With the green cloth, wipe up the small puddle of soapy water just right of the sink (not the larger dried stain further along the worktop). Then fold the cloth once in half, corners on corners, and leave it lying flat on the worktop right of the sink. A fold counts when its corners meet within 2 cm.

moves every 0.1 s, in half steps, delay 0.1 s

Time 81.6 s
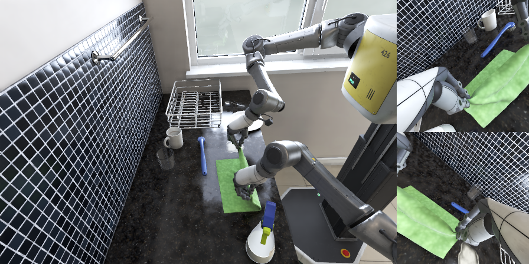C540 R530667419506600501400506494000t517542635i526554636m503551634r489550631e563592507 L530670359514599498598486487000t517459635i526445636m508445637r489449632e606629289

R447556499t506544475e503530483 L455546499499492506500t506457475
R453548502498498502500t506544475e503526483 L463538500499494504500t506457475
R464538502t506544475 L471532500t506457476
R469532500t506544475 L475526499t506457476
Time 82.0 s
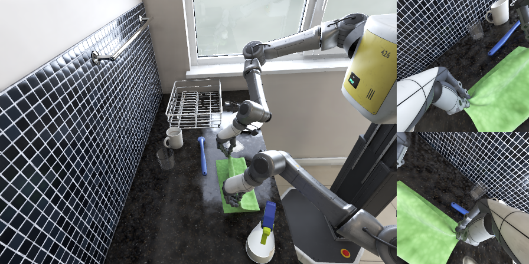C540 R519679419506600500401506492000t517542635i526554636m503551634r489550631e563597503 L520679359511599499599489493000t517459635i526446636m508445637r489449632e604633294

R473530500t506544475 L477524499t506457476
R476526501t506544475 L478522501t506457476
R482518502t506544475 L482516502t506457476
R492508502t506544475 L492506502t506457476
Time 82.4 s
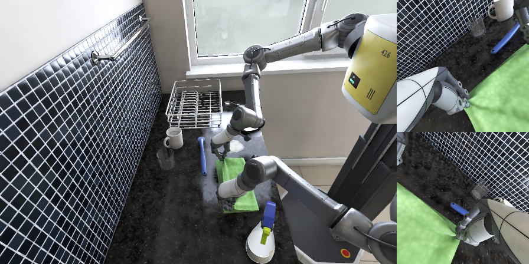C540 R513685418505600500400506492000t517542635i526554636m503551634r489550631e564601500 L515685359511599499599489493000t517459635i526446636m508445637r489449632e602635298

Rt506544475 Lt506457476
Rt506544475 Lt506457476
Rt506544475 Lt506457476
Rt506544475 Lt506457476
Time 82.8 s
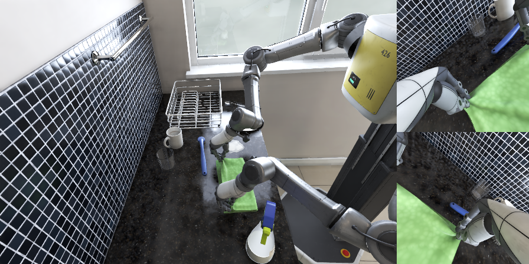C540 R512686418505600500400505492000t517542635i526554636m503551634r489550631e564602500 L514685359510599499599490493000t517459635i526446636m508445637r489449632e601635298

Rt506544475 Lt506457476
Rt506544475 Lt506457476
Rt506544475 Lt506457476
Rt506544475 L502498502t506457476
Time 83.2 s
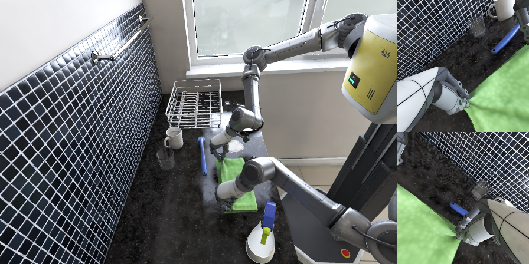C540 R512686419505600500400505492000t517542635i526554636m503551634r489550631e564602500 L514686359510599499599490493000t517459635i526446636m508445637r489449632e601635298

Rt506544475 Lt506457476
Rt506544475 Lt506457476
Rt506544475 Lt506457476
Rt506544475 Lt506457476
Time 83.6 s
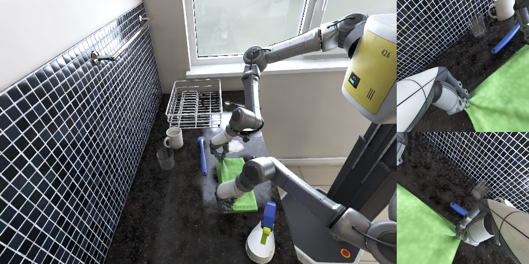C540 R512686419505600500400505492000t517542635i526554636m503551634r489550631e564602500 L514686359510599499599490493000t517459635i526446636m508445637r489449632e601635298

Rt506544475 Lt506457476
Rt506544475 Lt506457476
Rt506544475 Lt506457476
Rt506544475 Lt506457476
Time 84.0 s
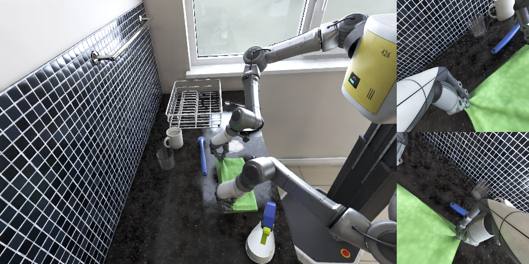C540 R512686419505600500400505492000t517542635i526554636m503551634r489550631e564602500 L514686359510599499599490493000t517459635i526446636m508445637r489449632e601635298

Rt506544475 Lt506457476
Rt505537481i494480490m503493496r500504501 Lt505464481i494520490m497512492r500496500
Rt501516492i497497497m503505499r500508501 Lt501486493i498502497m499497497r500491500
Rt499494499i499508499m502516502r500517501 Lt498508499i499486500m500485498r500481500
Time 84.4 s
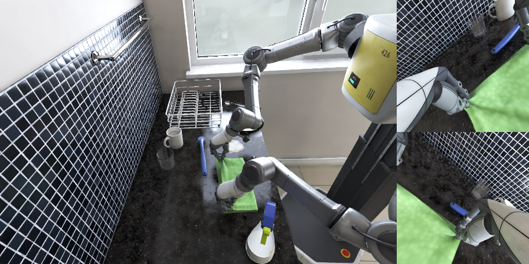C540 R512686419505600500400505492000t517542635i526555636m505552634r489552631e564602500 L514686359510599499599490493000t517459635i526445636m505445637r489447631e601635298

Rt498488500i500516500m501518501r500513500 Lt498515500i499482500m502478502r500480500
Rt498485501i499514499m501516502r500509499 Lt497518501i499482499m501482500
Ri500510499m501508500r500506499 Lt498511501i500490500m500493500
Rt500497500i500502500m500501500 Lt500503500i500498500
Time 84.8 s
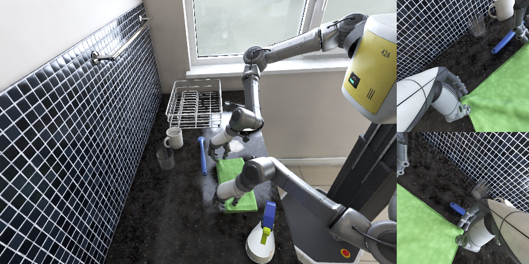C540 R512686419505600500400505492023t515531634i525571635m506571635r489567631e564602500 L514686359510599499599490493030t515472634i525426635m507425636r489427631e601635298

Ri500498500 Lt500499500m500502500
R492504500 L490502502
R480510500t500501500 L476506501
R469510500 L467510499
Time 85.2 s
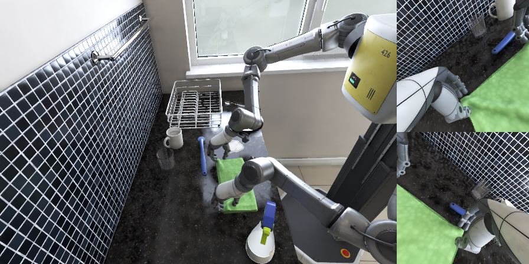C540 R510687418505600500400505492024t515530634i525570635m506571635r489570631e564603498 L512686359510599499599490493030t515473634i525426636m507426636r489426631e600635300

R467506499e493498479 L465510499
R474490502 L470496502
R485468505i500501500r500501500 L480476502
R498440509 L493446506
